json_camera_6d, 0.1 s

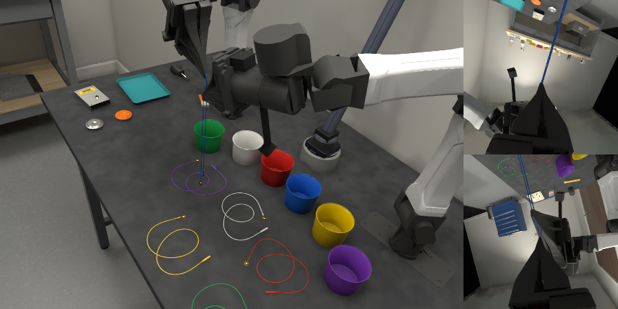R -50 -147 636, 42 87 -24, 87 -32 37, 0. L -45 -103 657, -75 -28 59, -64 51 -57, 0. Camera 633, 8 -75 -65
{"right": {"position": [-0.050, -0.147, 0.636], "rotation": [-0.247, 0.367, 0.897, 0.874, -0.315, 0.370], "gripper": 0.000}, "left": {"position": [-0.045, -0.103, 0.657], "rotation": [0.144, 0.810, 0.569, -0.641, 0.514, -0.569], "gripper": 0.000}}

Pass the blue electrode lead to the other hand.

{"right": {"position": [-0.051, -0.147, 0.636], "rotation": [-0.247, 0.367, 0.897, 0.875, -0.314, 0.369], "gripper": 0.000}, "left": {"position": [-0.045, -0.103, 0.657], "rotation": [0.147, 0.809, 0.569, -0.641, 0.516, -0.568], "gripper": 0.000}}
